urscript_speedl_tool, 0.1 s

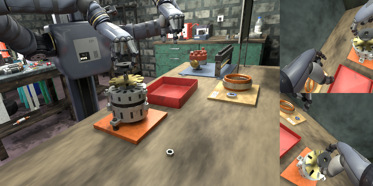R -62 120 574, 0 100 0, 85 0 -53, 50, tips 15 14 124, 24 79 125, 6 79 125, -10 42 56, -22 42 51. L 109 72 709, 0 100 0, -40 0 92, 45, tips 15 -6 125, 15 -87 125, 6 -44 74, -10 -40 66, -21 -39 60. Camera 345, -3 37 93, 100 9 0

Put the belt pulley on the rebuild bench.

speedl(in_tool([0.001, 0.003, -0.039, 0.00, 0.00, 0.00]), a=5) # right
rq_move(160) # right
set_thumb([0.000, 0.000, 0.000]) # right
set_index([0.000, 0.000, 0.000]) # right
set_middle([0.000, 0.000, 0.000]) # right
set_ring([0.000, 0.000, 0.000]) # right
set_little([0.000, 0.000, 0.000]) # right
speedl(in_tool([0.000, 0.000, 0.000, 0.00, 0.00, 0.00]), a=5) # left
rq_move(137) # left
set_thumb([0.000, 0.000, 0.000]) # left
set_index([0.000, 0.000, 0.000]) # left
set_middle([0.000, 0.000, 0.000]) # left
set_ring([0.000, 0.000, 0.000]) # left
set_little([0.000, 0.000, 0.000]) # left
